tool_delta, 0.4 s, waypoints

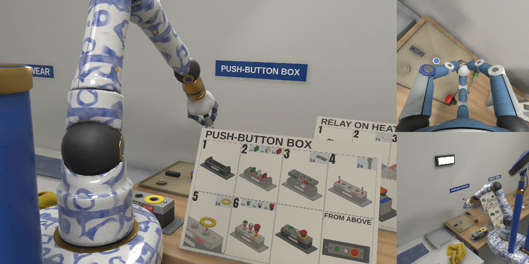R 40 245 1177, 28 71 64, 94 -8 -32, 20, tips 0 -17 145, 14 9 145, -18 10 145. Base. Camera 468, 1 23 97, 100 -3 0

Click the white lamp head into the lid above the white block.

R500500497500500500501t500528482i466482471m536477469 B410494545
